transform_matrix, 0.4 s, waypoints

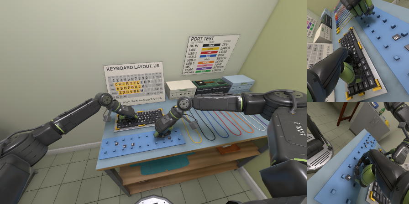R 392 -129 20, 1 0 -100, -13 99 0, 4, tips 18 33 107, 18 59 108, 6 45 63, -10 43 56, -22 42 51. L 536 47 8, 9 7 -99, -3 100 7, 13, tips 17 -27 107, 17 -66 107, 7 -44 74, -10 -40 66, -21 -39 59. Base. Camera 104 -18 516, 75 -16 -64, -20 -98 0
right matrix: -0.991 -0.133 0.011 0.392 -0.133 0.991 -0.001 -0.129 -0.011 -0.003 -1.000 0.020; gripper: 0.004; thumb: 0.018 0.033 0.107; index: 0.018 0.059 0.108; middle: 0.006 0.045 0.063; ring: -0.010 0.043 0.056; little: -0.022 0.042 0.051
left matrix: -0.996 -0.026 0.086 0.536 -0.020 0.997 0.069 0.047 -0.087 0.067 -0.994 0.008; gripper: 0.013; thumb: 0.017 -0.027 0.107; index: 0.017 -0.066 0.107; middle: 0.007 -0.044 0.074; ring: -0.010 -0.040 0.066; little: -0.021 -0.039 0.059
base: 0.000 0.000 0.000

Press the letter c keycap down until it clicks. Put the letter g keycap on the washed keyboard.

right matrix: -0.994 -0.106 0.009 0.426 -0.106 0.994 0.000 -0.105 -0.009 -0.001 -1.000 0.025; gripper: 0.000; thumb: 0.018 0.038 0.104; index: 0.020 0.053 0.105; middle: 0.006 0.044 0.064; ring: -0.010 0.043 0.055
left matrix: -0.998 -0.024 0.057 0.503 -0.020 0.997 0.070 0.065 -0.059 0.068 -0.996 0.024; gripper: 0.010; thumb: 0.018 -0.028 0.106; index: 0.018 -0.065 0.107; middle: 0.006 -0.044 0.074; ring: -0.010 -0.041 0.066; little: -0.021 -0.038 0.059
